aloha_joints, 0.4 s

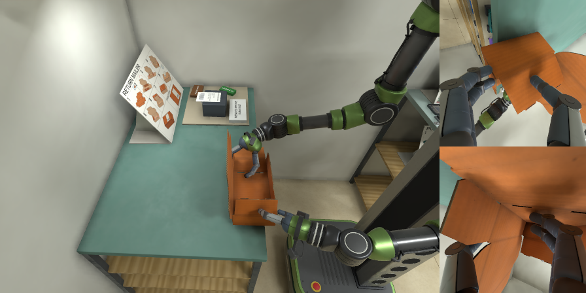R joints 4 -5 81 91 -28 139, 559 -92 894, 39 77 -50, -92 28 -29, 59, tips 0 -40 146, 12 36 146, -12 37 146. L joints 6 -24 105 94 -30 118, 460 114 940, 50 -63 -59, 82 14 55, 61, tips 0 38 145, 12 -41 146, -12 -38 147. Torso joints 739. Base. Camera 590 497 1646, 5 -69 -73, -100 -5 -2
[0.112, -0.419, 1.832, 1.645, -0.522, 2.062, 0.48, 0.000, 0.038, 0.145, 0.012, -0.041, 0.146, -0.012, -0.038, 0.147, 0.073, -0.083, 1.411, 1.590, -0.492, 2.422, 0.47, 0.000, -0.040, 0.146, 0.012, 0.036, 0.146, -0.012, 0.037, 0.146, 0.739, 0.000, 0.000, 0.000]

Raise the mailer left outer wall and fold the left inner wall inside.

[0.108, -0.404, 1.819, 1.655, -0.527, 2.049, 0.35, 0.000, 0.033, 0.145, 0.012, -0.036, 0.147, -0.012, -0.034, 0.147, 0.066, -0.091, 1.384, 1.652, -0.487, 2.324, 0.60, 0.000, -0.038, 0.145, 0.012, 0.070, 0.144, -0.012, 0.038, 0.146, 0.738, 0.000, 0.000, 0.000]
